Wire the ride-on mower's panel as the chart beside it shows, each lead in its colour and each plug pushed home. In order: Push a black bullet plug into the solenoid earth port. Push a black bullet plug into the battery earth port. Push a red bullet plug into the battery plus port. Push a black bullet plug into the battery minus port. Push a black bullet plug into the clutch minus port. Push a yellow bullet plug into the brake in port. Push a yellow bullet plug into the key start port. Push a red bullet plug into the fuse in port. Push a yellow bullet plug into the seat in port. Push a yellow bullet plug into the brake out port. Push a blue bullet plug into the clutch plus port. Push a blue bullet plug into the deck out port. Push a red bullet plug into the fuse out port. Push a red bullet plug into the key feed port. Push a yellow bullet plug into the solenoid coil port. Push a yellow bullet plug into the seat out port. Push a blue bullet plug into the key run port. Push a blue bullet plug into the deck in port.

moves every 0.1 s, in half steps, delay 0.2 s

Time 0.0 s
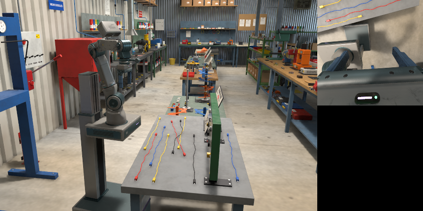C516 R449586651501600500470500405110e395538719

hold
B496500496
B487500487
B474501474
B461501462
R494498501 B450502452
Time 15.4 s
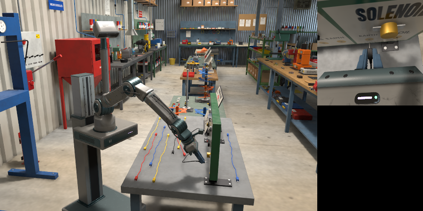C516 R559675581557582490485499401012e463583629

R508498499
R510500497
R512500497
R511500498
R511500498
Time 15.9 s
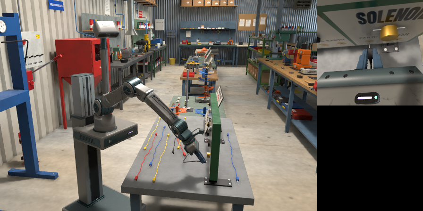C516 R561675580558581490485499401012e464585629

R511500498
R514502498
R515502496
R517502498
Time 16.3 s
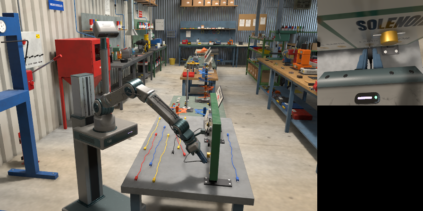C516 R563675580557581490485499401012e465586629

R517502498
R503502500500500500500
hold
hold
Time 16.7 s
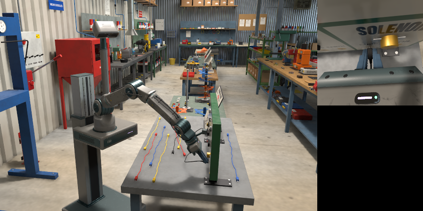C516 R564675580557582491485499401012e466587629

hold
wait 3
R506502499498500499500
R510502500
R514502498
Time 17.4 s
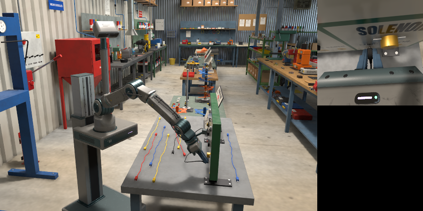C516 R564675580557581490485499401012e466587629

R520502497
R524502495
R521502496
R525502497
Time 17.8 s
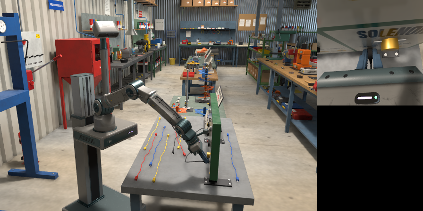C516 R565675580557582490485499401012e467588630

R529502495
R504504498500500500500 B500500500
R504504498500500497500
hold
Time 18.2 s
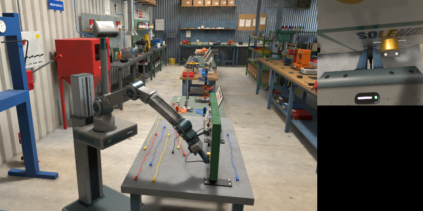C516 R565675580556582491485499401012e468588630

hold
hold
hold
R506502499500502497500
R503502500
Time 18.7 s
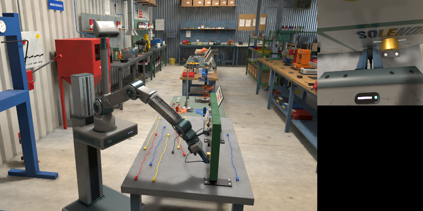C516 R565675580557582491485499401012e467588629

hold
hold
R500500500
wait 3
R500500500500500500510
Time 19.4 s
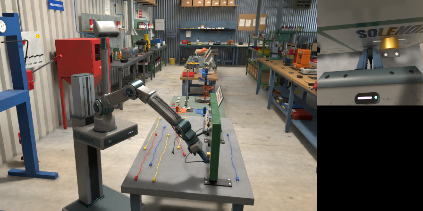C516 R565675580558581490484499401012e466587629

hold
hold
R486488502
R470474507
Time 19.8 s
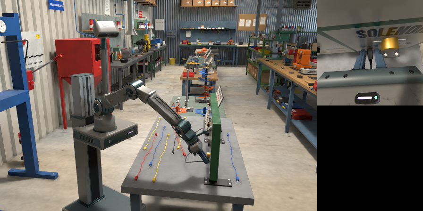C516 R565675580558581490484499401022e466587629

R459456531498492499500
R458450566500480500500
R467456596499470502500
R480468615499464502500
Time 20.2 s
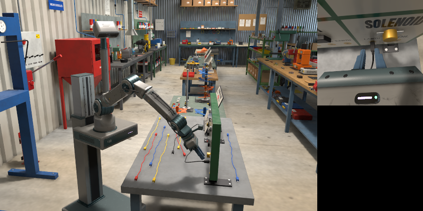C516 R557667587559581494491499400022e458576631

R488480624502462501500
R490484628502462501500
R490488628500462500500
R490490628500464500500
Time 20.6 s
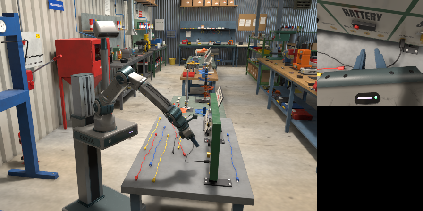C516 R554662615557581510520498402022e452567634

R488492624502464501500
R488494624502464501500
R490494626500464500500
R493496628500464500500
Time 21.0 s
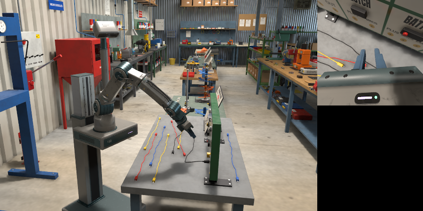C516 R552660639553582523542498409022e450562638

R497500626500464503500
R500502626500462503500
R506504625500460500500
R512510622500458500503
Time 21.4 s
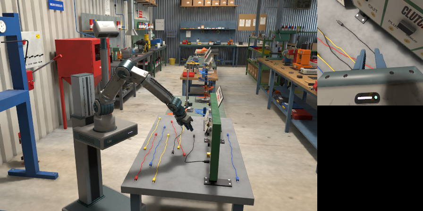C516 R551660666544582536565499424022e453561643

R522516623502456501500
R529524620502456501500e571540532
R537534613500456500500e579554535
R542546607500456500500e586570535
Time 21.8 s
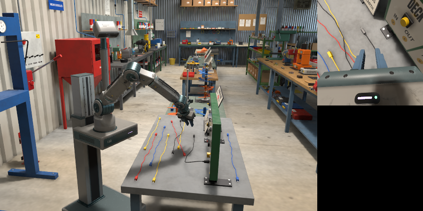C516 R555663692530582548586499449025e466567648

R541560589500462500500
R535572567500470500500
R521568539501482498500
R511556516501492498500
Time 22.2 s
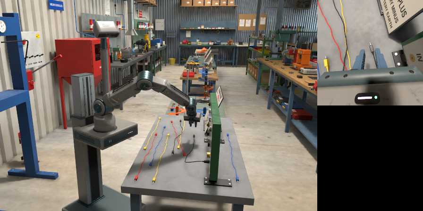C516 R564676712515582555597499475025e483583656

R503532502
hold
hold
R498498499
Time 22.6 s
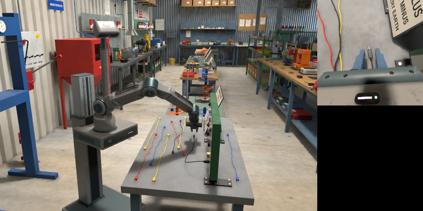C516 R565684714513582556598499479025e487590656

R498500499
R499512502500498500500
R498528503500496500500
R499540502
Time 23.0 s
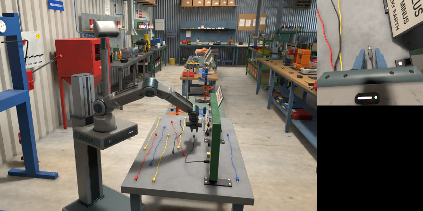C516 R565685714513582556598499479025e487591656

R499542502500498500500
R498534499
R498524499
R500510500
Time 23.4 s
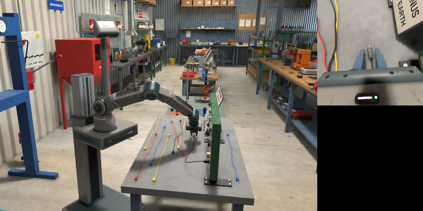C516 R564693714512582556598499481025e489596656

R500504500498500499475
hold
hold
hold
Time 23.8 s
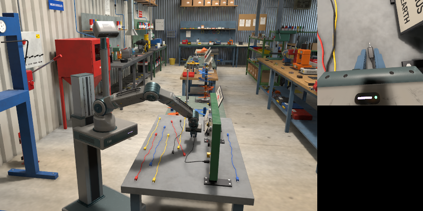C516 R564694714512582555598498481012e489596656

hold
hold
R494480501500502500500
R487452498500504500500
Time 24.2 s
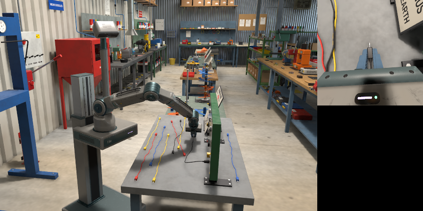C516 R564694714512582555598499481012e489597656

R478418483500512500500
R473402462500524500500
R476404436500536500500
R480414417502542501500
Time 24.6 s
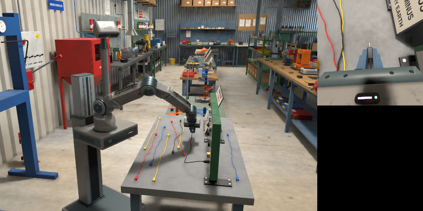C516 R560676709520582553595498468012e481582653

R484430402502546501500
R487446392500546500500
R488462383500546500500
R489474379500544500500
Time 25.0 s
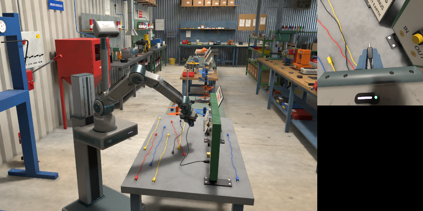C516 R556662687536582544579498438012e465566649

R490486377500544500500
R492496376500542500500
R493504377500540500500
R494512375500540500500
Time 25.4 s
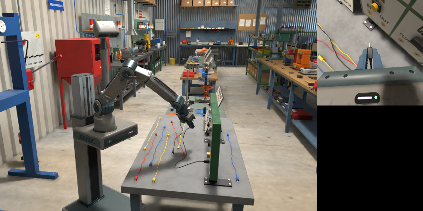C516 R554660661549582531555499416012e455561644

R495518378498540499500
R495524378498540499500
R496530379500540500500
R498534380500540500500
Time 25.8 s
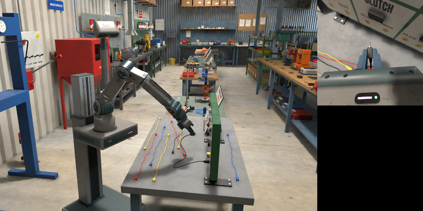C516 R553663638555582517532498405012e452563640

R502536381500542500500
R504538385499542502500
R510536397497540500500
R517532415498534499500
